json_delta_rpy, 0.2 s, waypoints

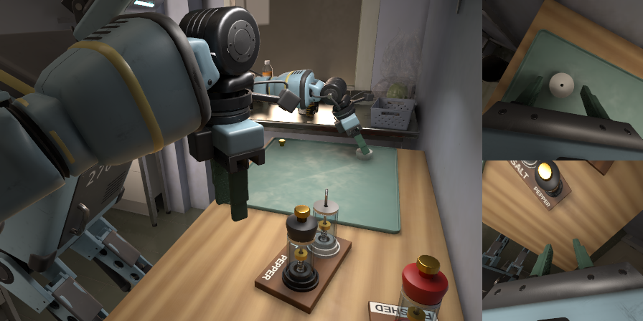R 472 -254 1040, 0 0 -100, 65 -76 0, 39. L 739 418 868, 50 2 -87, 5 -100 0, 73. Base. Camera 579 -619 1272, -22 89 -41, 98 21 -5

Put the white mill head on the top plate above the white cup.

{"right": {"position": {"x": -0.4, "y": 0.2, "z": -0.9}, "rotation": {"roll": 0.0, "pitch": 0.4, "yaw": -0.4}}, "left": {"position": {"x": -0.2, "y": 0.9, "z": -21.2}, "rotation": {"roll": 0.2, "pitch": 0.3, "yaw": -0.2}}, "base": {"forward": -0.1, "left": 0.4, "turn_left": 0.0}}
